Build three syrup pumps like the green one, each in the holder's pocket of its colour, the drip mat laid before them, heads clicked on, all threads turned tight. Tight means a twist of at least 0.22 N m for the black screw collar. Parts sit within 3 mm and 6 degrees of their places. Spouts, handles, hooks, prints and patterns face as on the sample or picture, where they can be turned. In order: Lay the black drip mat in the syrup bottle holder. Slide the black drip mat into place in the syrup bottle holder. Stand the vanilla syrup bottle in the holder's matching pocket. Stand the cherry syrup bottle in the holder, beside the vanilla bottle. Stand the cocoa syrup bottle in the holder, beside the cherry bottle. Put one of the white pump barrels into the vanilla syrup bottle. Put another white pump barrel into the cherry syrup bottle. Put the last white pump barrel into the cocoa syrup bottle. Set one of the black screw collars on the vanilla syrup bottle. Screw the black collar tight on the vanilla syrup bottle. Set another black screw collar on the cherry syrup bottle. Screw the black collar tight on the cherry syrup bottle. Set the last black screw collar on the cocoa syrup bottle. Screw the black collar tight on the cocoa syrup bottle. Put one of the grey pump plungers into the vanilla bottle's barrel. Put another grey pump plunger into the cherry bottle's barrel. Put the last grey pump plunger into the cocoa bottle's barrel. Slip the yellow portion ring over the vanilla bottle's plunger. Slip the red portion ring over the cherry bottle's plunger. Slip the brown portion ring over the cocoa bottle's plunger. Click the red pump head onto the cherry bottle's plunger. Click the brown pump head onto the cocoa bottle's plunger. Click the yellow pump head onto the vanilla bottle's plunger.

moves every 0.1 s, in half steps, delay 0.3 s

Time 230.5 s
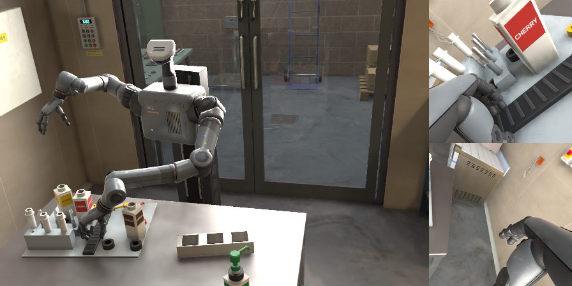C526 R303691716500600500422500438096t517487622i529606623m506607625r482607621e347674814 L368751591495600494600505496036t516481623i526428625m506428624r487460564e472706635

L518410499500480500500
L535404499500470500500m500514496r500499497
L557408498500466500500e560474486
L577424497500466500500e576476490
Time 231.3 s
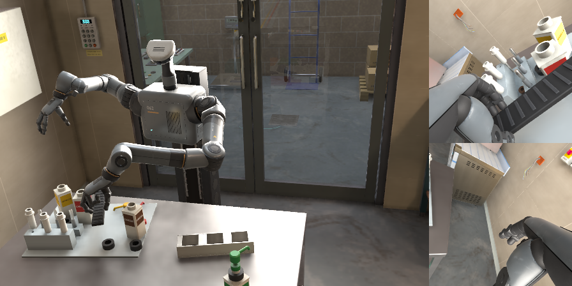C526 R303691716500600500422500438096t517487622i529606623m506607625r482607621e347674814 L380719590496600492597505523036t516481623i526428624m506428624r487459558e486697630

L613492495500474500500
L613498495501476498500
L613504495501476498500
L613508495501476498500
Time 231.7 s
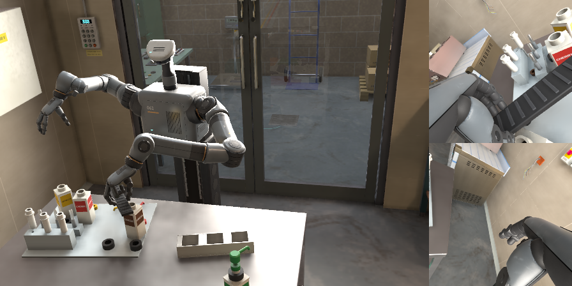C526 R303691715500600500422500438096t517487622i529606623m506607625r482607621e347674813 L403712589499600491589506545036t516481623i526428624m506428624r487458557e506696633

L613512495501476498500
L613516495501478498500
L613518495501478498500
L611520494501478498500
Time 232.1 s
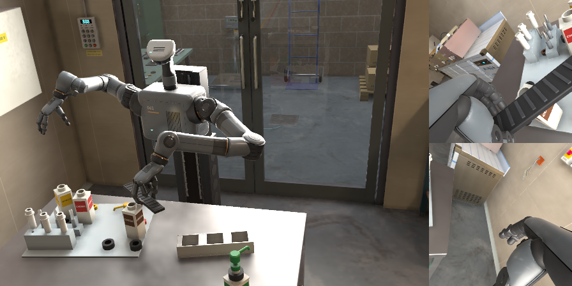C526 R303691716500600500422500438096t517487622i529606623m506607625r482607621e347674813 L427712588500600490579506561036t516481623i526428624m506428624r487458557e526694642

L610522496500476500500
L608524495500476500500
L606526496501478498500
L608528495501478498500
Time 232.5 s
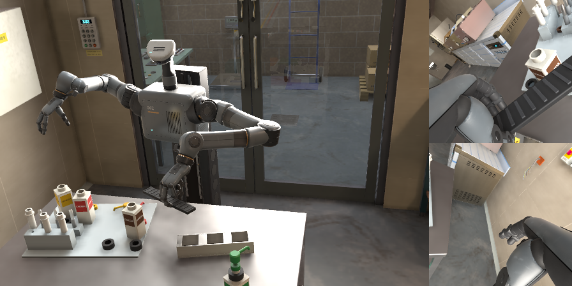C526 R303691716500600500422500438096t517487622i529606623m506607625r482607621e347674813 L451716587502600490568506573036t516481623i526428624m506428624r487458557e543686657

L611530494501476498500
L613532495501474498500
L613534495501472498500
L610536496501472498500
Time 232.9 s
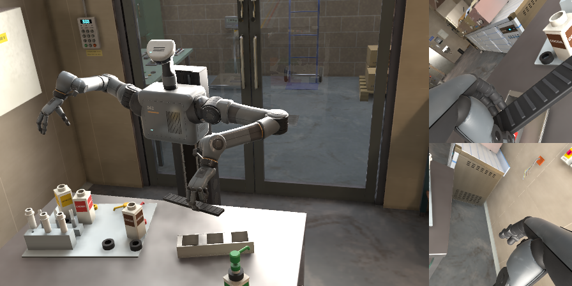C526 R303691716500600500422500438096t517487622i529606623m506607625r482607621e347674814 L474721586503599491554506584036t516481623i526428624m506428624r487458557e553684672

L608536495501470498500
L602536495499466497500e505522541
L597536495499464497500e503516534
L577532497501464498500
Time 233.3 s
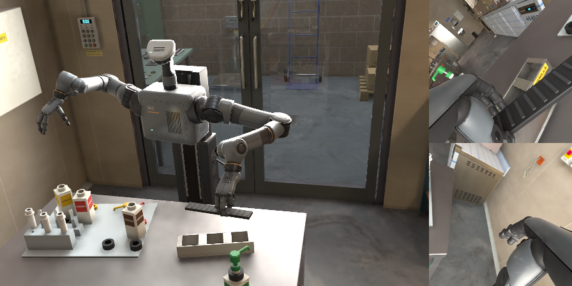C526 R303691716500600500422500438096t517487622i529606623m506607625r482607621e347674814 L498728585505600492537506593036t516481623i526428624m506428624r487458557e556693685

L553524498501466498500
L529514497501474498500
L513508499501482498500
L504502500498488499500
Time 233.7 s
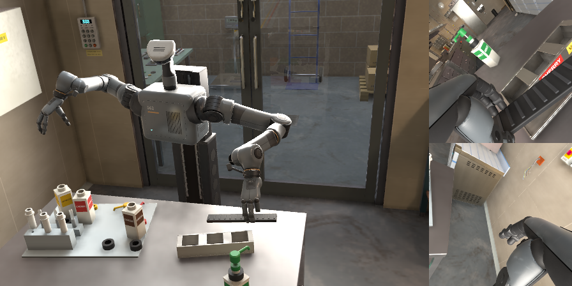C526 R303691716500600500422500438096t517487622i529606623m506607625r482607621e347674813 L519736584508599494512505599036t516481623i526428624m506428624r487458557e557698693

hold
L499500502500500500500
hold
hold
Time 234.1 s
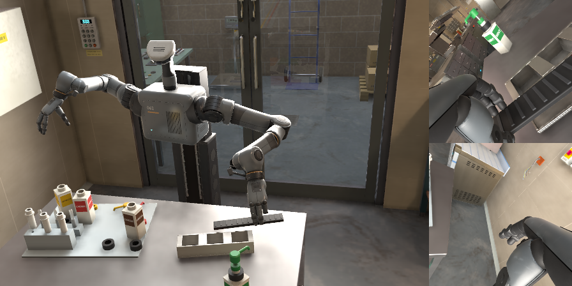C526 R303691715500600500422500438096t517487622i529606623m506607625r482607621e347674813 L523738583510599495497506600036t517481623i526428624m506428624r487458557e556699693

L503522499499502502500
L503542497498502506500
L503548497
L503540499
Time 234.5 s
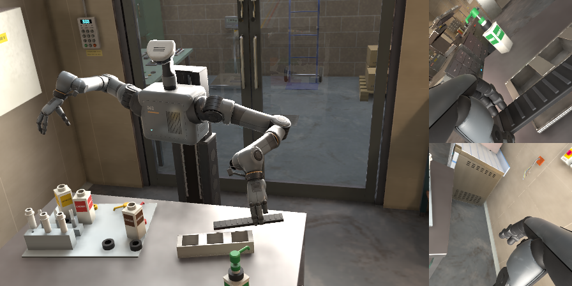C526 R303691716500600500422500438096t517487622i529606623m506607625r482607621e347674813 L523738584510599495497506600036t517481623i526428624m506428624r487458557e556700693

L500526496
L499510491
L500504494
L501504498
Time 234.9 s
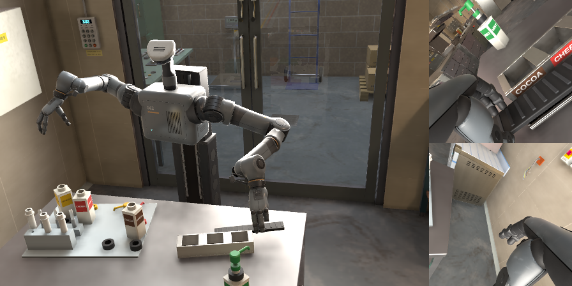C526 R303691716500600500422500438096t517487622i529606623m506607625r482607621e347674813 L523748583507600494497506600036t517481623i526428624m506428624r487458557e555703694

L500506500
L500506500
hold
hold
